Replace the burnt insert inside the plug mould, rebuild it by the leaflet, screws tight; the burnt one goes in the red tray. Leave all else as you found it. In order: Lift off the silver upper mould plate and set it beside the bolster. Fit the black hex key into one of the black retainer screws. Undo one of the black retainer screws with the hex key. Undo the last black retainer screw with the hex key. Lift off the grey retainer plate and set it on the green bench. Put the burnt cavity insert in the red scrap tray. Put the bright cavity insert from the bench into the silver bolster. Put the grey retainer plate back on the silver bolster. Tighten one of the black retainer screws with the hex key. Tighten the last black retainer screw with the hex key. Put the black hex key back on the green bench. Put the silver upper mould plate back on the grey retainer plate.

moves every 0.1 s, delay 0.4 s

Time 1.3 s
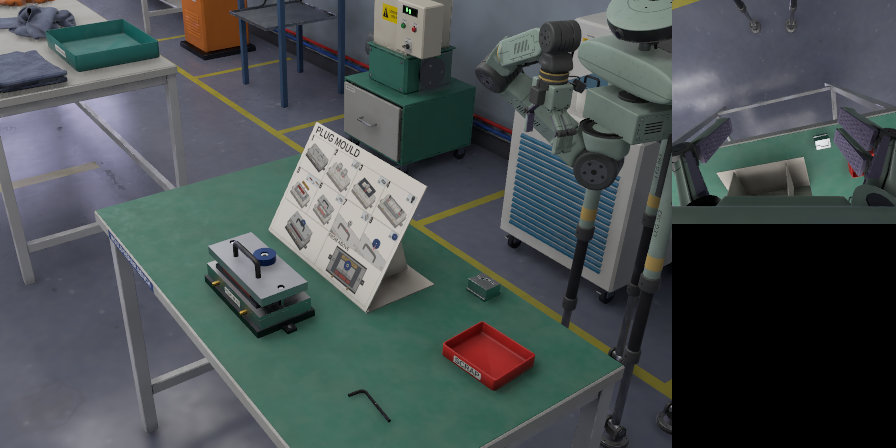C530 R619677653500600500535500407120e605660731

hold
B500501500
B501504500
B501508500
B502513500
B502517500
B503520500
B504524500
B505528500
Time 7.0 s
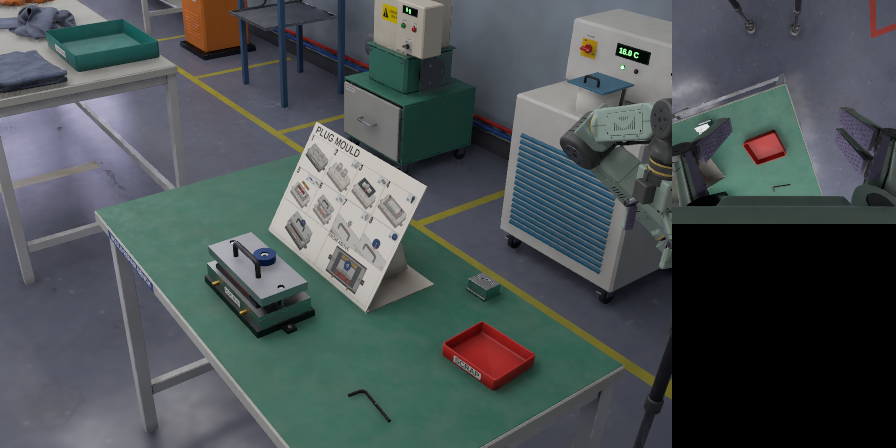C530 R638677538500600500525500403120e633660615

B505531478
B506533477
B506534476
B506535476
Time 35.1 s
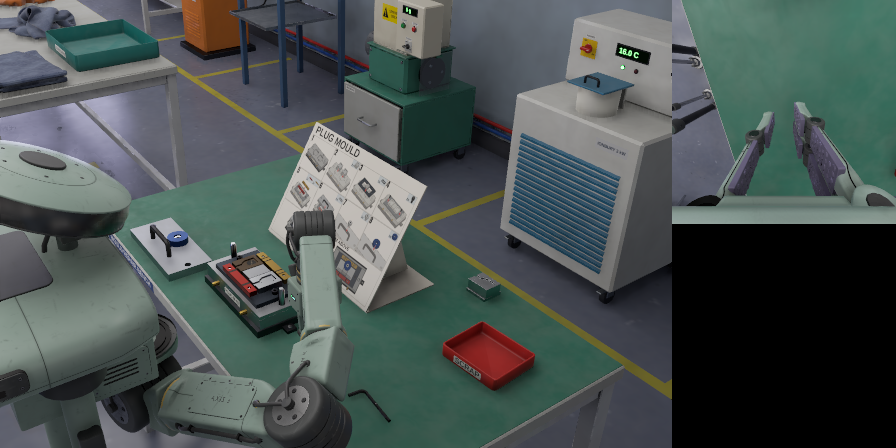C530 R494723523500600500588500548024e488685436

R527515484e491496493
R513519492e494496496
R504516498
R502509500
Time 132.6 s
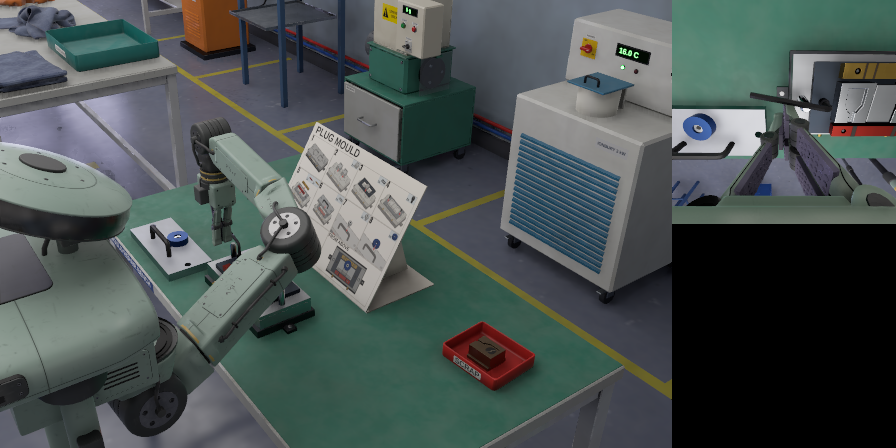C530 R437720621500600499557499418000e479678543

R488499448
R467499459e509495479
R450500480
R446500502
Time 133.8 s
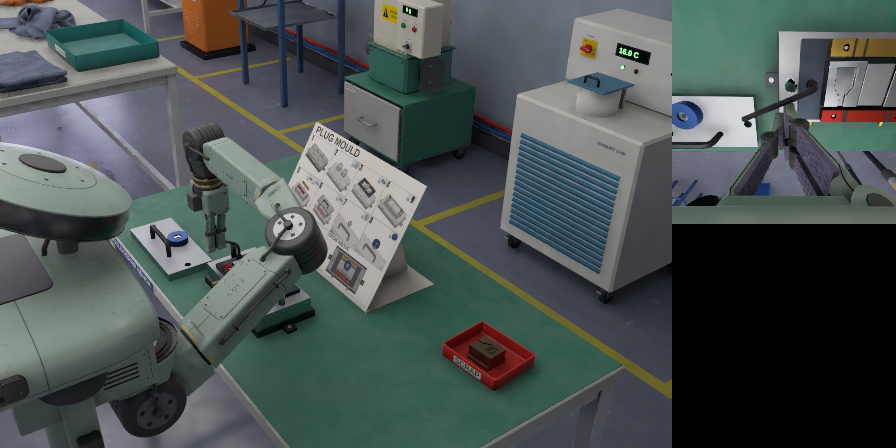C530 R432720616501600499557499418000e479676542

R521500452501500500500e533500454
R500500446
R473500455
R455499470
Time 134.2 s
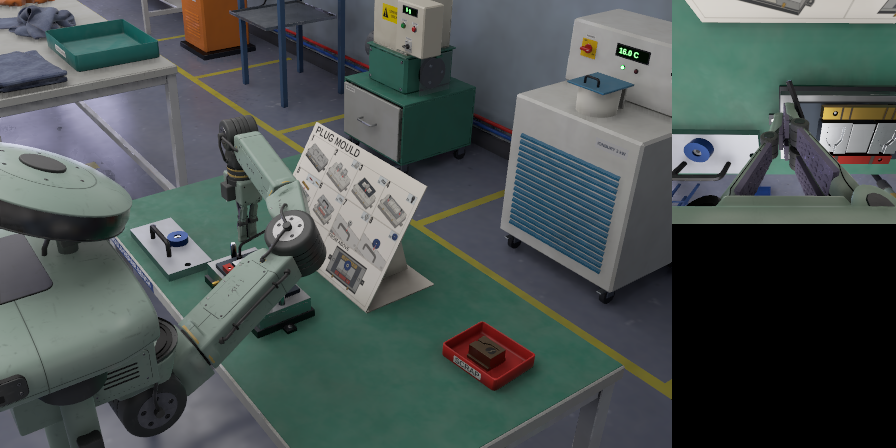C530 R452720618500600500557500418000e486677534

R446500494e488500522
R447500517e479509542
R464501540e472510549
R485501551e470507543
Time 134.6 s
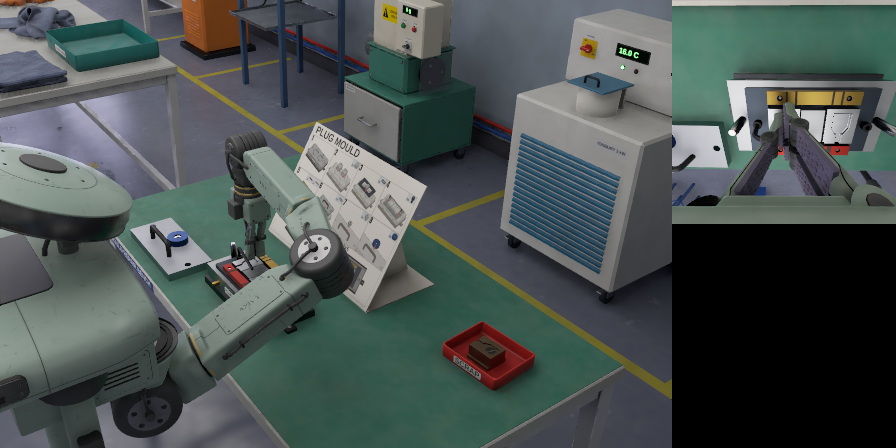C530 R449720599500600501557501418000e493675522

R511500551
R532500542
R549500523
R556500503
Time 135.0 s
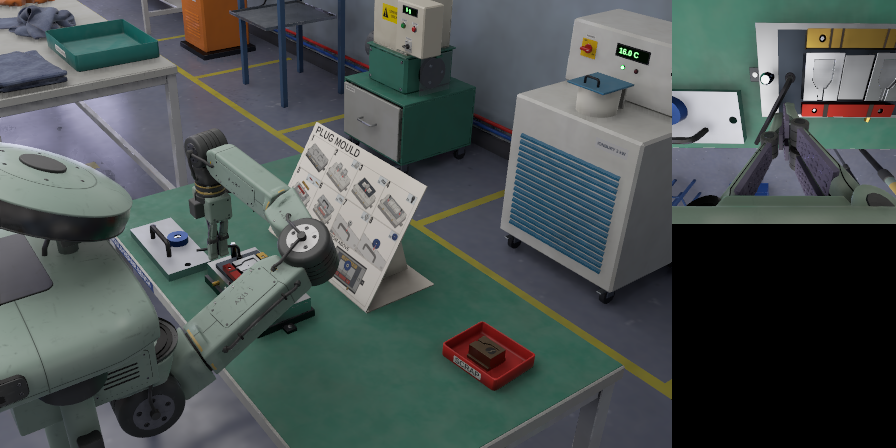C530 R431720608501600500557500418000e482678539

R551500478
R539500459
R516500447
R495499445
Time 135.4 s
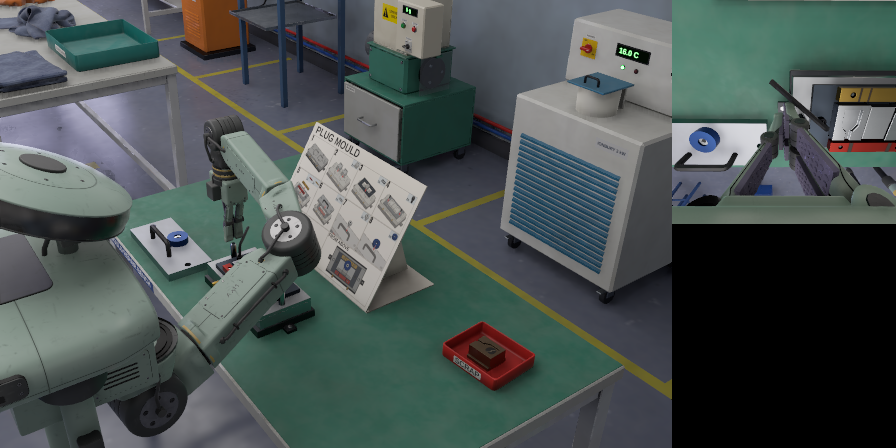C530 R445720622500600499557500418000e482680541

R476499453e513496472
R465500465e504496488
R460500480e496495503
R459500492
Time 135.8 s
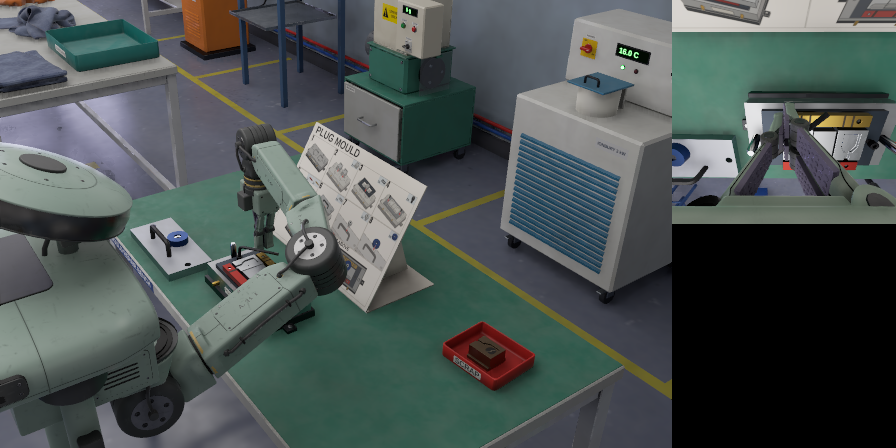C530 R457720606500600501557501418000e494679523

R461500502
R462500508
R465499513
R470499516
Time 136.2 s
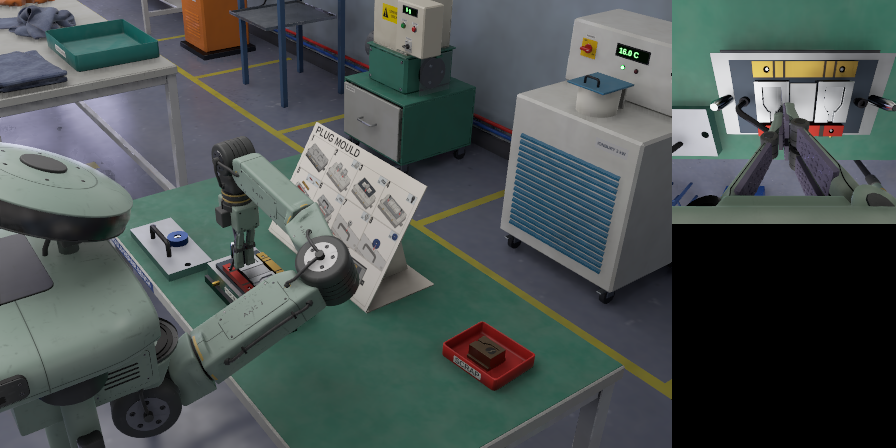C530 R445720594501600501556500417000e494677521

R475499518
R478499518
R480499518
R482499516
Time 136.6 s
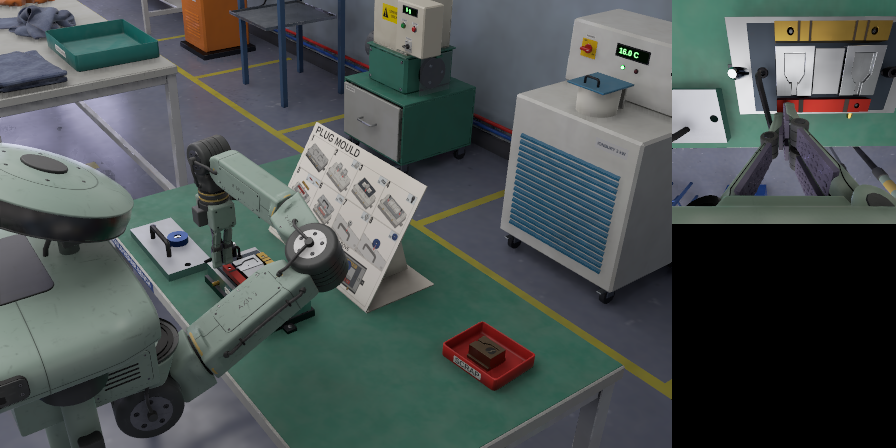C530 R434720596502600500556499417000e489675529

R485499513
hold
hold
hold
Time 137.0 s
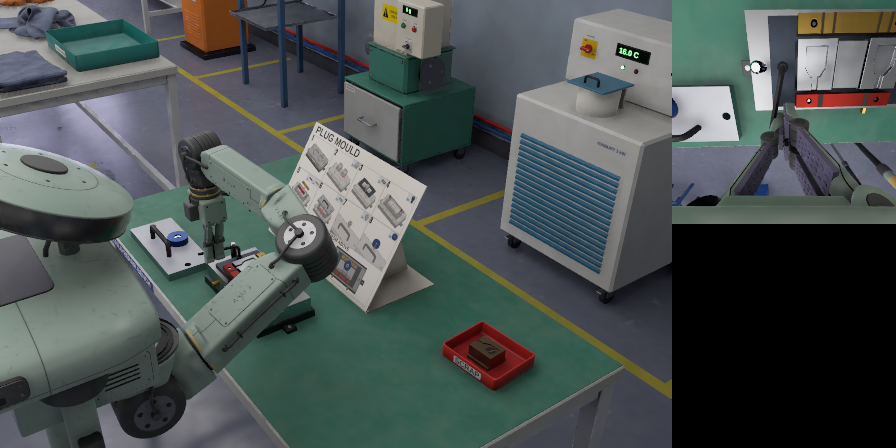C530 R431720601503600498555497416000e485674533

hold
R489499504
R491500499
R493500495
R497499494
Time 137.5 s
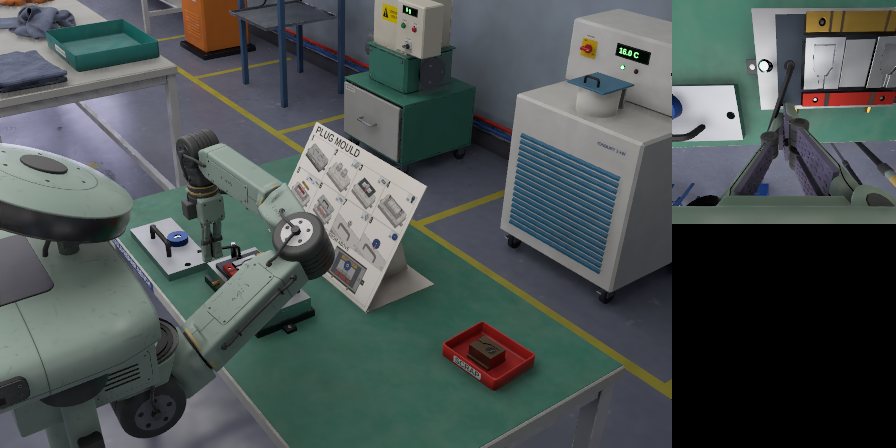C530 R430720601502600498555497416000e485674534

R499494495
R500489498
R500487500
R500488500500496500524
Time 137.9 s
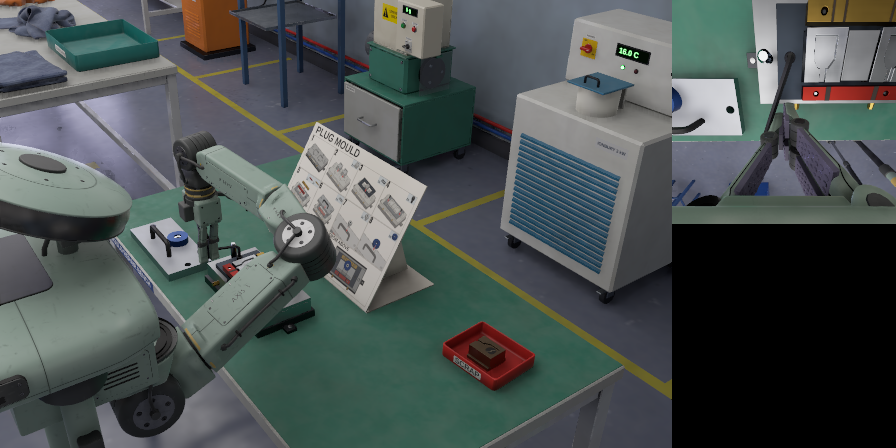C530 R428720599501600500556500417000e486674532

R500492500500478500500
R500496500500457500500e503518511
R500500501500444500500
R500501500500442500500
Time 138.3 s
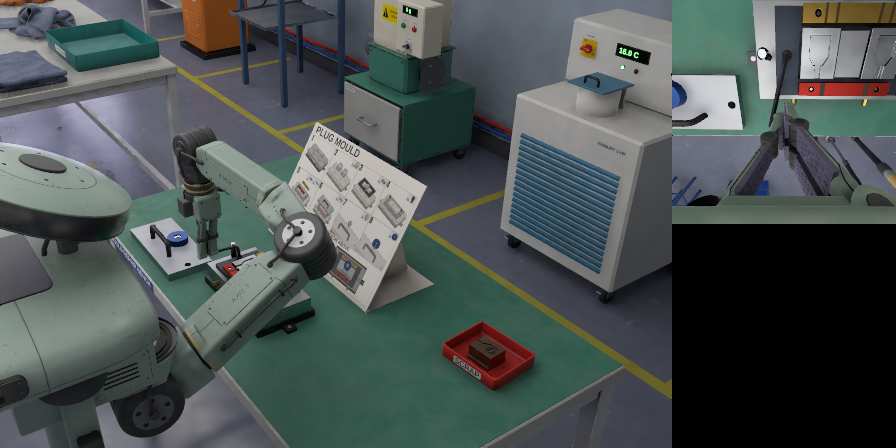C530 R428716598500600500558500419000e486672531

R500500500499442499500
R500500500499442499500e499504504
R500500500500442499500
R500500500500441500500e500498499
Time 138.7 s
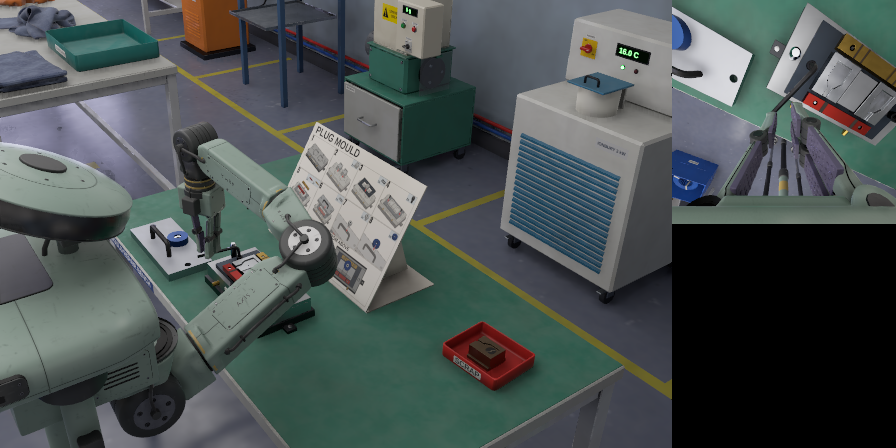C530 R428715598500600501597501474024e487680535

R500501500500443500500
R500500500500444500500e499495498
R500500500499443500500
R501499501499444499500e498493498
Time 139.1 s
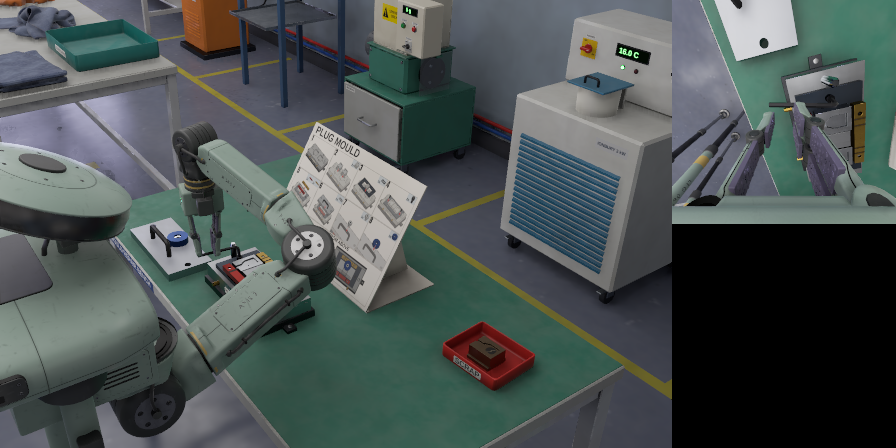C530 R428715598500600500585500553024e487682536

R505501505500457498500
R511501509501470497500
R513501511501478497500
R513501511500480497500
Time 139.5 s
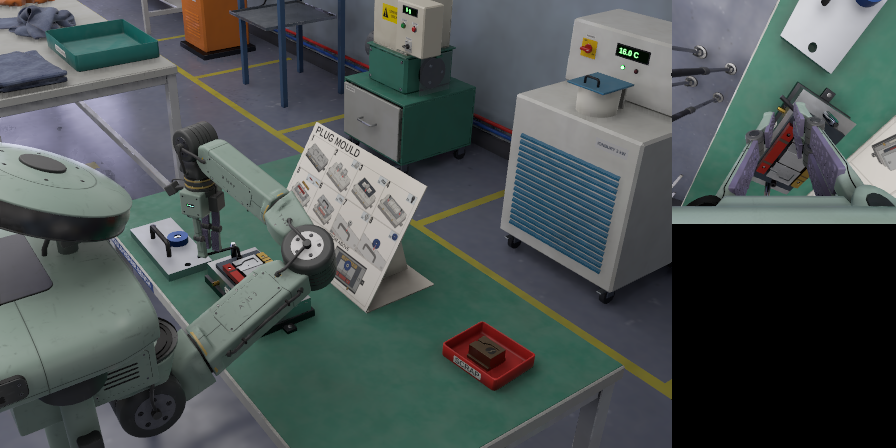C530 R428715598500600500522500598024e487682536

R513501510500480497500
R512503510500481497500e499494498
R509509508500487498500e500490494
R505513504500494498500e501494495
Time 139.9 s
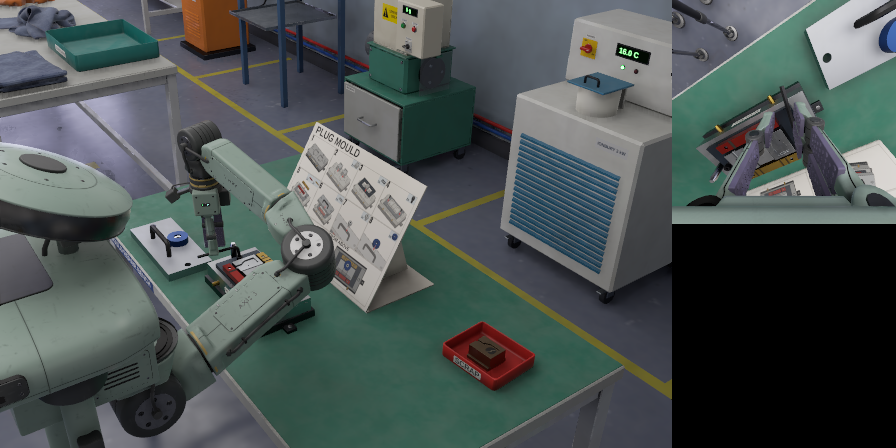C530 R433715602504600501484499599024e487683537

R502510501e502500497
hold
hold
R500501500500500500476
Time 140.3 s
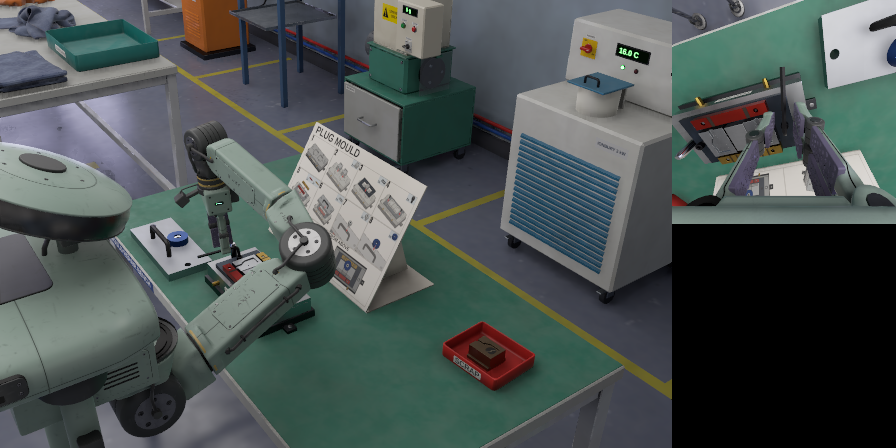C530 R437718606507600502466500594024e487681536

hold
hold
hold
hold
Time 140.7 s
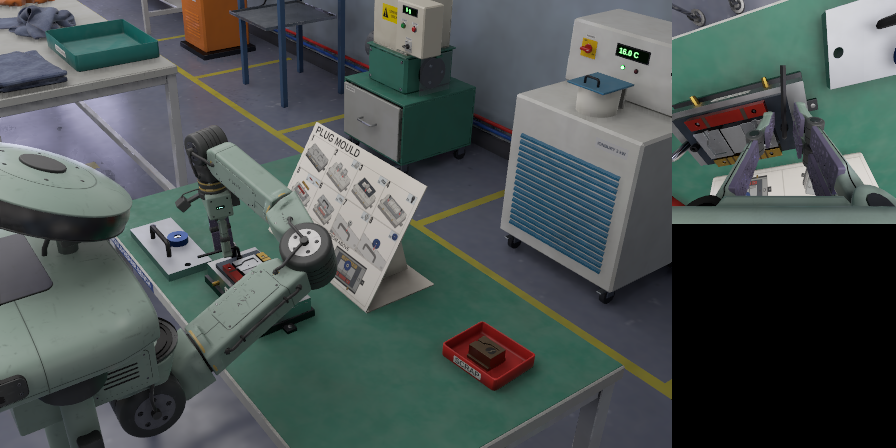C530 R437719606507600502466500594022e487681536

hold
hold
hold
R501498501499500504500
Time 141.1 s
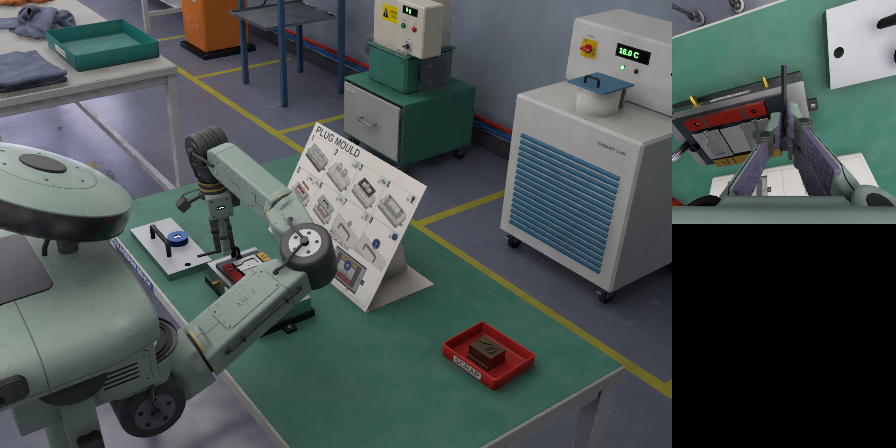C530 R437719606507600502466500594005e487681536

R502495501498500508500
R502490501498500507500
R501484500
R500482500
R500483500500504499500
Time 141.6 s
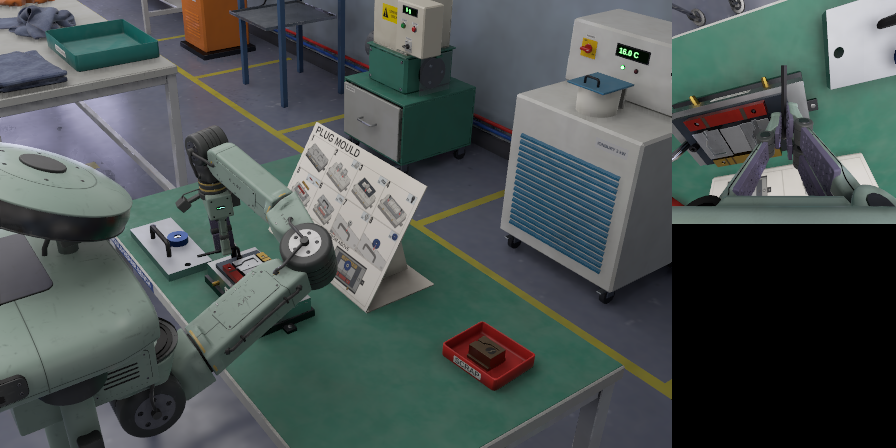C530 R437719606504600501466500594005e488683535

R500489500500521500500
R500495500500541500500
R500499500500552500500
R501500499500551500500
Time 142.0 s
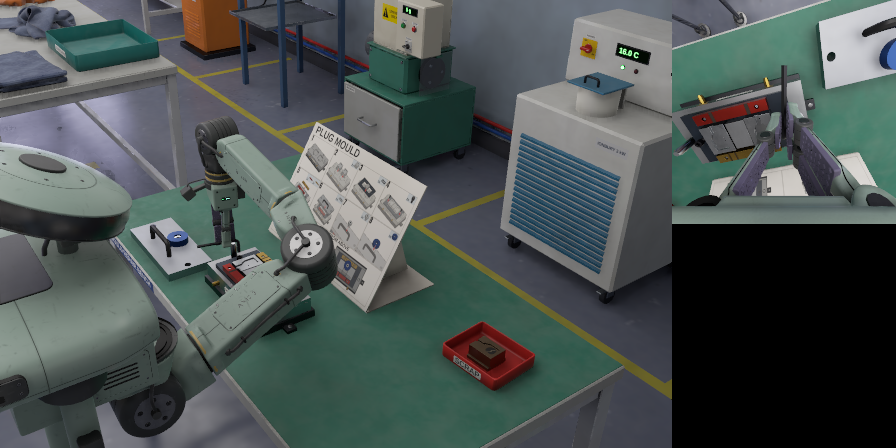C530 R438713606500600500466500594005e487680535

R507500493501538500500
R515500486500523500500
R521500480500516501500
R524500477500516501500
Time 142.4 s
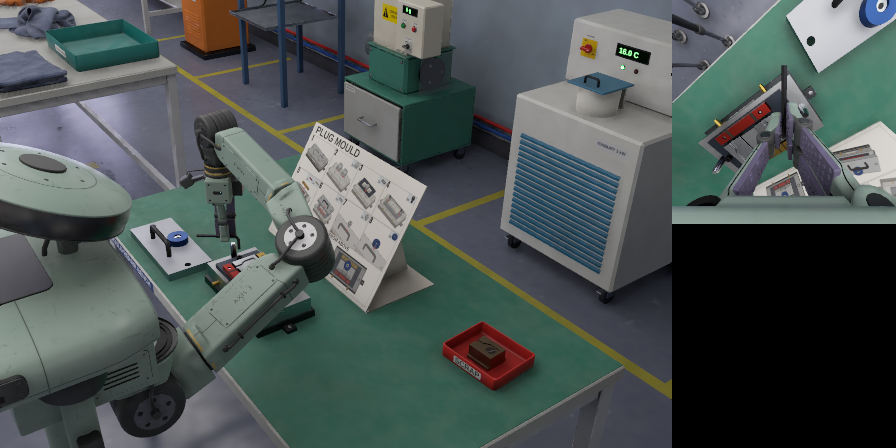C530 R438711606500600500522500598005e485674533

R525500475500517500500
R525500475499517500500
R525500475499517500500
R525500476499517500500
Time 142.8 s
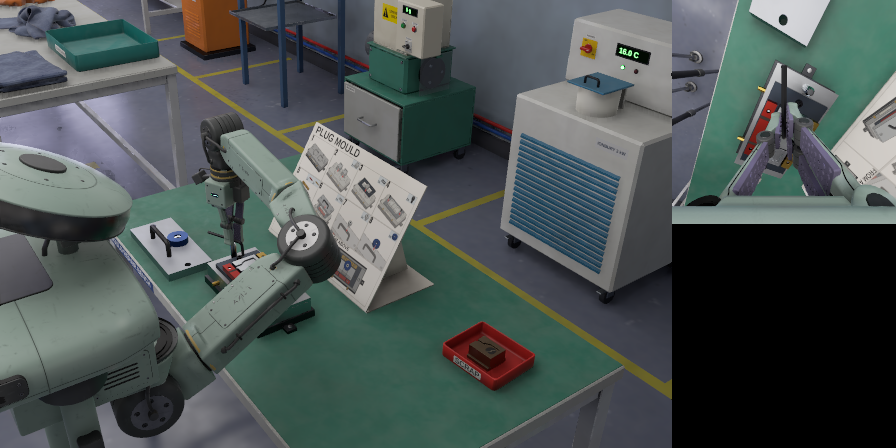C530 R444711600499600500554500584005e490672523

R524500476500517499500e513508474
R522501478500516499500e513513479
R516505485499511500500
R509509492499506500500
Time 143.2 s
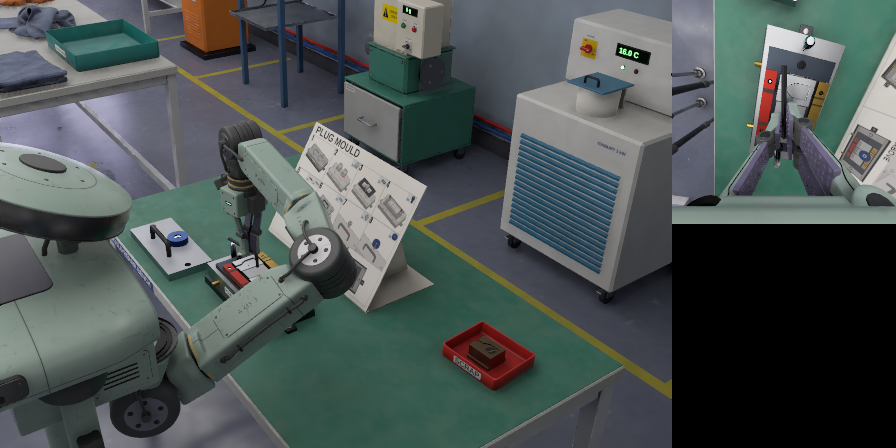C530 R454711590500600501573500569005e496671510

R503508497
R502506498
hold
hold
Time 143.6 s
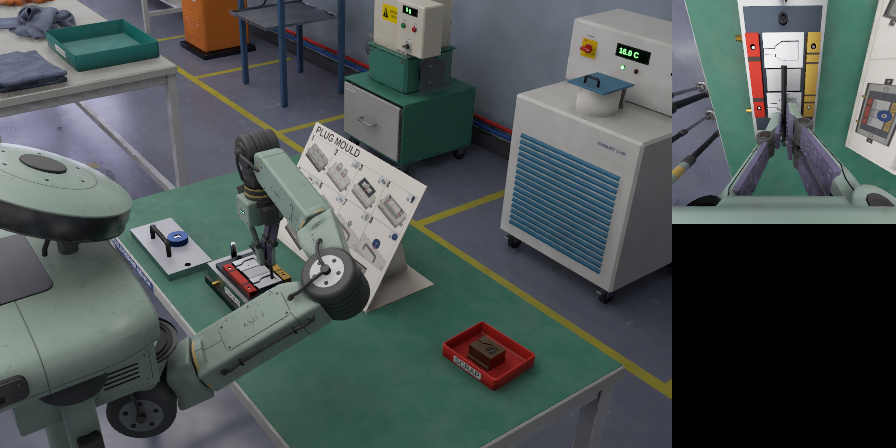C530 R462712582500600500584500554005e500675503

hold
hold
hold
R500502500503500502500
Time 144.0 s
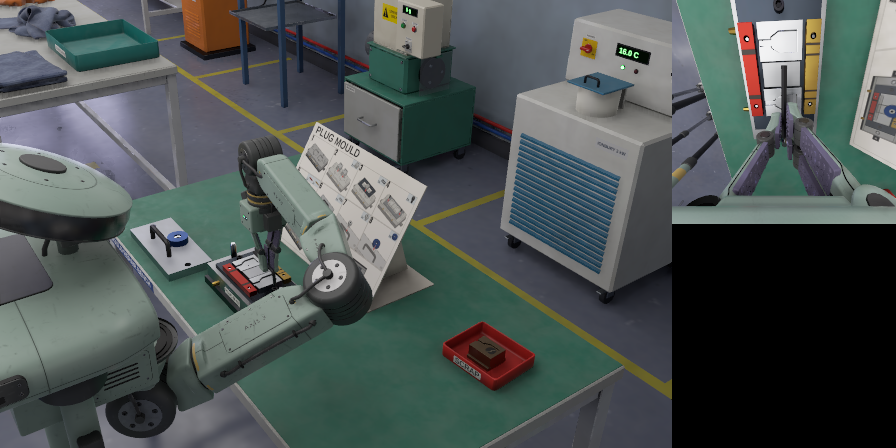C530 R463714582500600500585499553005e500675502

R500504500506500504500
R500505500
R500504500502500502500
R500502500
R501501499
R501501498
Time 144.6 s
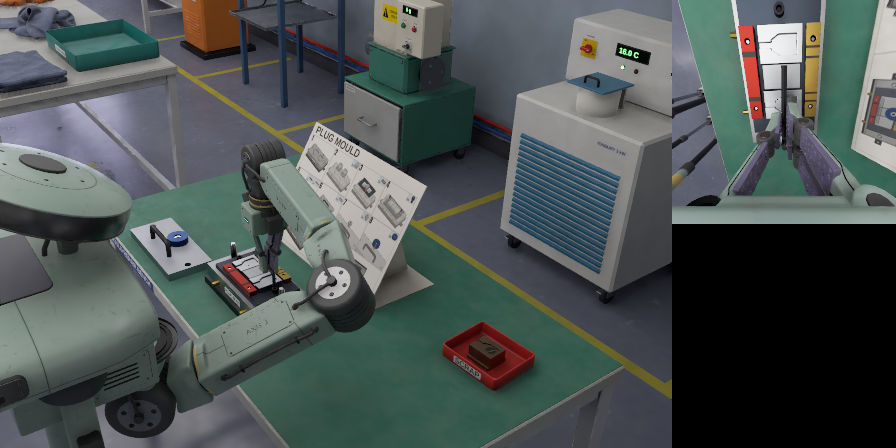C530 R463715582497600506585500553005e502678499

R501501498
R501501498
R501501498
R500501500498501498500
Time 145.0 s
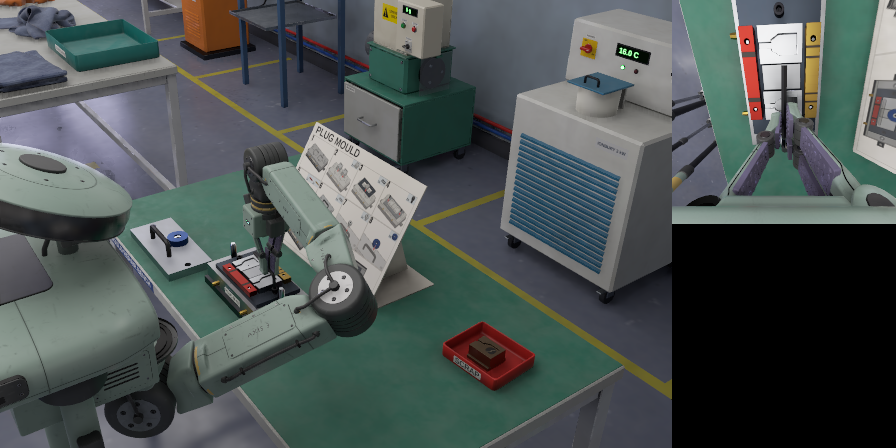C530 R463716581496600506585500553005e502679499

R499502502496501497500
R499503502495500497500
R499504502497500498500
R499502501498500499500
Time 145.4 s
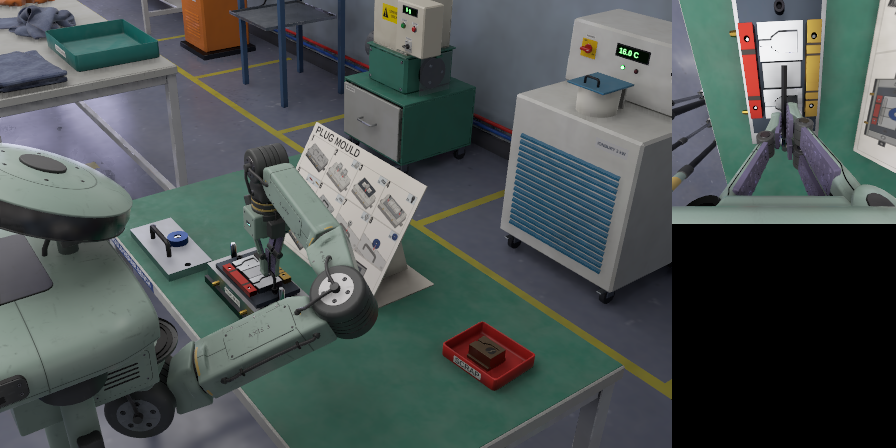C530 R463716581497600506585500553005e502679499

hold
hold
hold
R500500500500500500512
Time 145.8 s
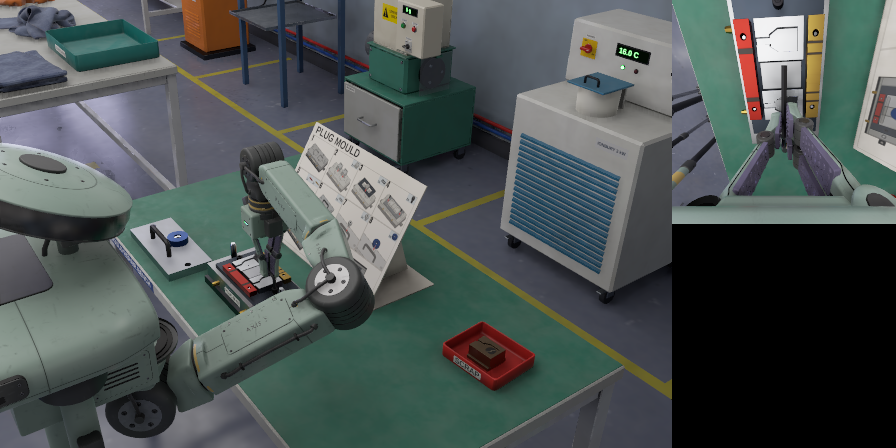C530 R463717582500600500585500552005e501677502

hold
hold
hold
hold
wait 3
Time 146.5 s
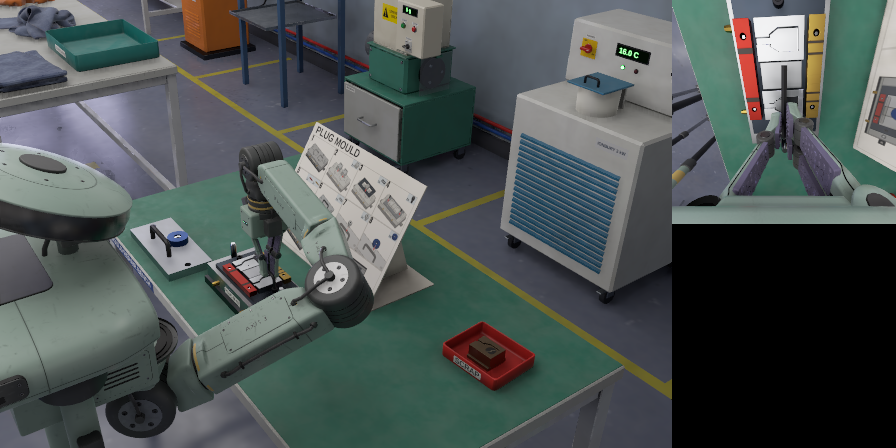C530 R463717582500600500585500553005e501677503

R500496500
R500488500
R500486500500488500482
R499492500500466500500
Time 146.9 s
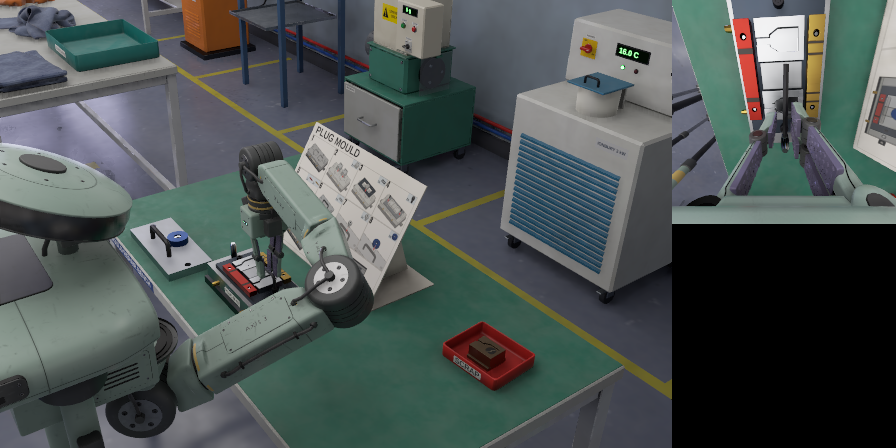C530 R463717582500600500585500553018e501677503

R500499501500450500500
R500501501500443500500e504512506
R500500500500443499500e502507504
R500500499500443499500e500500500
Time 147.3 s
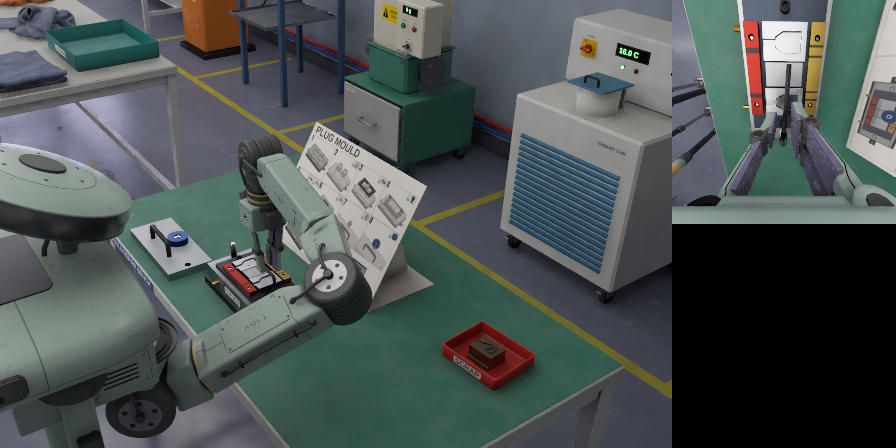C530 R463713582500600500573500569013e501677504

R497501499499451500500e500500500
R493501497499466500500
R488502495500476500500
R487503494500481500500e500501501
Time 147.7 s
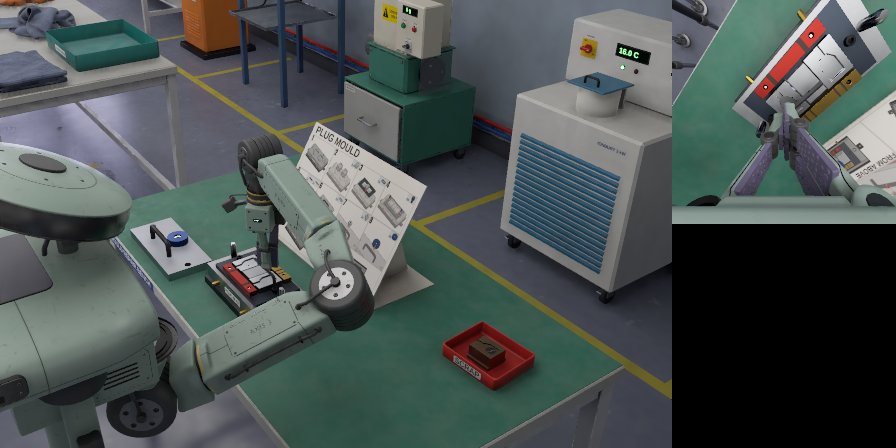C530 R463713582501600500500500600000e502681506

R487503494499482500500e498494498
R489504495499482501500e498493497
R491508496500486501500
R495515498
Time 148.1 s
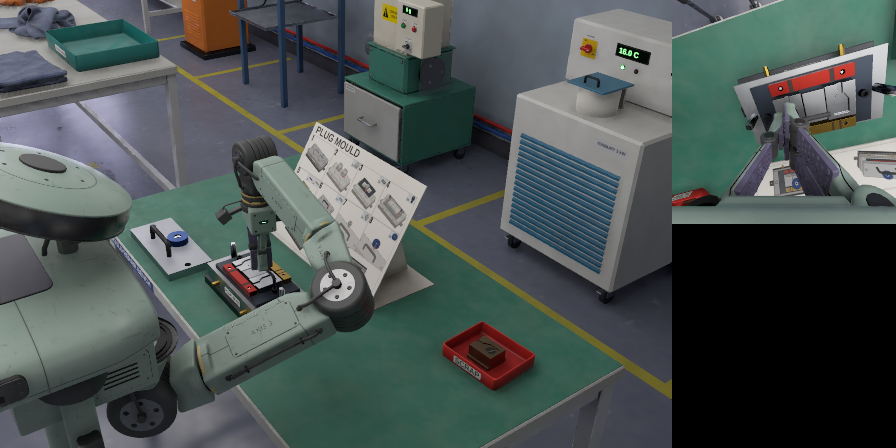C530 R459714580501600500461500592000e502682506

R497514499
R499508500500500500500
hold
hold
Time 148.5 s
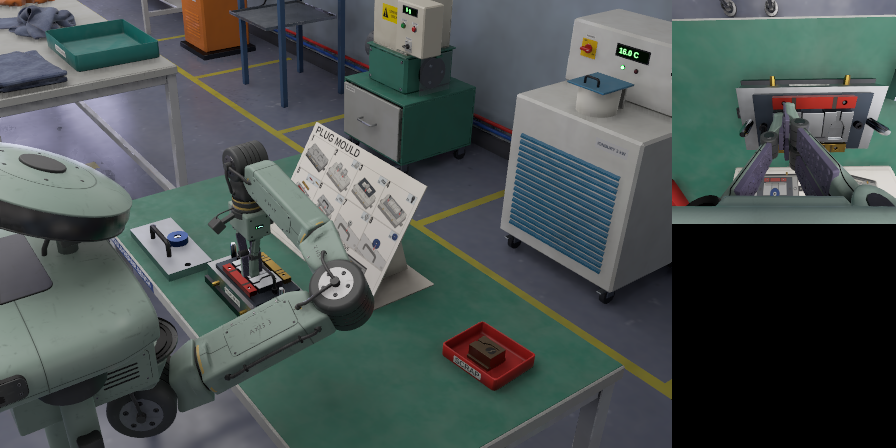C530 R455718578500600500444500583000e502682506

hold
R506500509
R513500518
R524501522
R534500519
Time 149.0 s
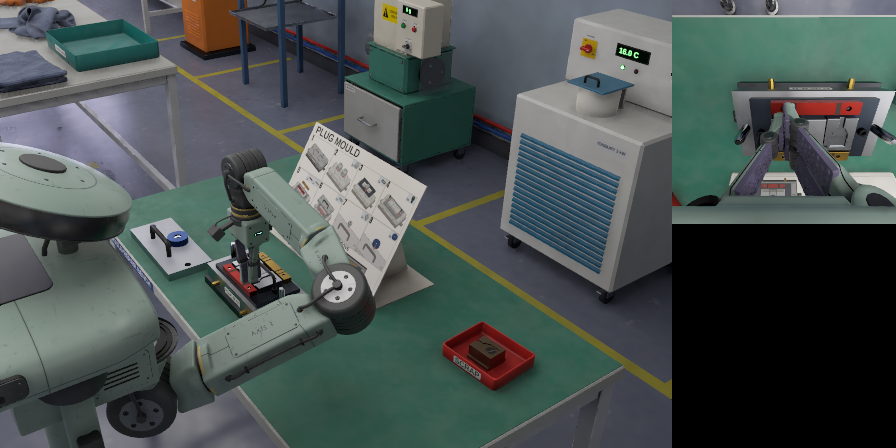C530 R455720578500600500444500583000e503683506

R546500505
R551500488e505493468
R542500466e506490451
R524499451
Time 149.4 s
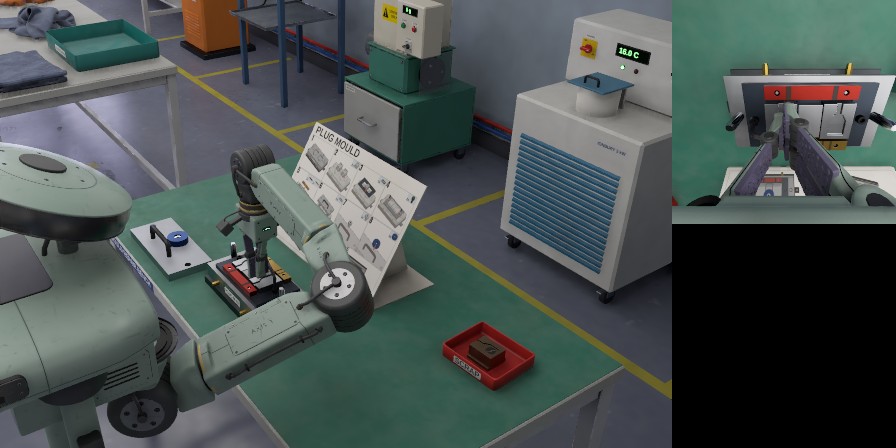C530 R461720585500600500444500583000e502684509

R497499447
R475500454
R455500471
R447500493
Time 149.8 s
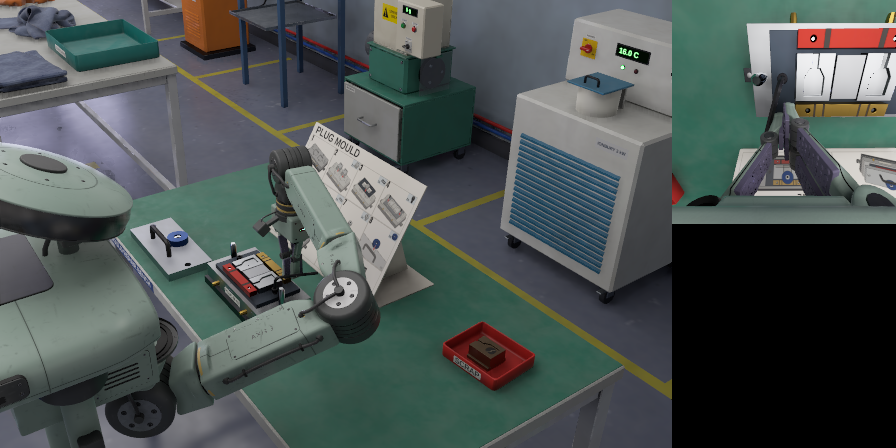C530 R479720578500600500444500583000e505683491

R449500518
R461500538
R483500552
R507500553
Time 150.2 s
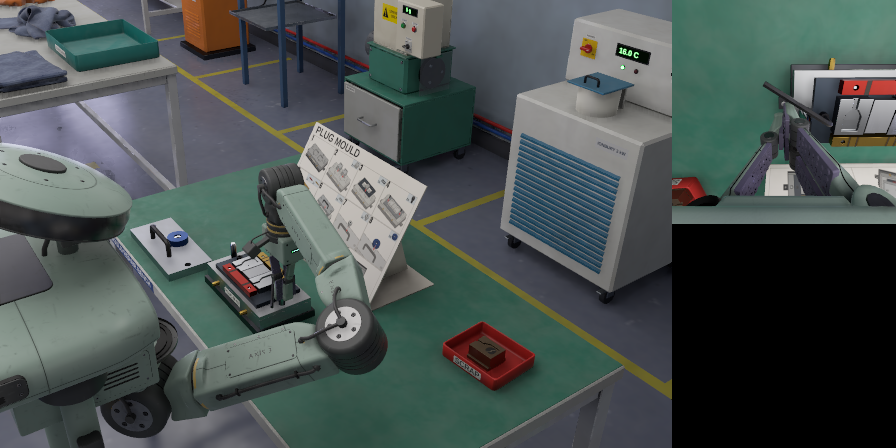C530 R468720562500600501444499583000e505681484

R532500543e496502524
R547500526
R554500499
R548500475
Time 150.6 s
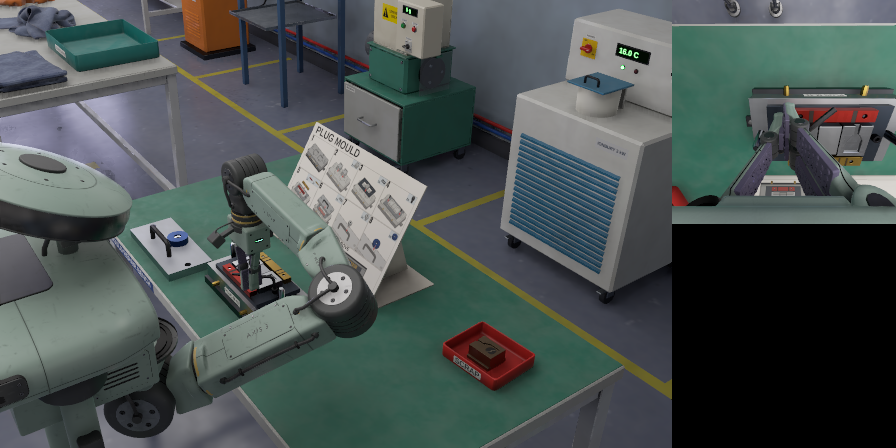C530 R456720577500600499444501583000e501677504

R531500456
R508500448
R483500451
R463500461
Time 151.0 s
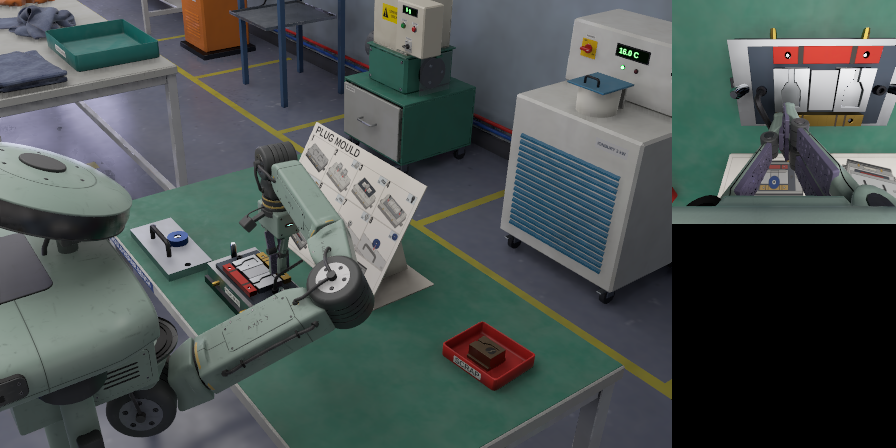C530 R475720584499600499444500583000e503680499

R449500484
R445500507e495490531
R455500532
R474500547
